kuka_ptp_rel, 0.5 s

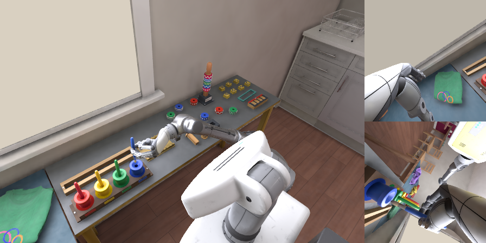R joints 24 49 -19 132 102 -43 -115, 545 -72 188, 71 69 -16, -70 72 1, 9, tips 16 36 134, 26 61 136, 7 62 135, -11 45 64. L joints 39 85 -3 124 81 -93 45, 548 422 338, 0 0 -100, -100 0 0, 104, tips 9 10 133, 25 -112 135, 7 -113 135, -11 -113 131. Torso joints 627. Base. Camera 21 223 895, 49 -53 -69, -71 -70 3

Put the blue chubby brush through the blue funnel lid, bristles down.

R: PTP_REL {A1 -2.11, A2 -1.57, A3 -1.20, A4 -2.04, A5 0.89, A6 -0.44, A7 -2.23}
R: GRIP(0.0)
R: SET_thumb({thumb_x 0.1, thumb_y 0.5, thumb_z -0.9})
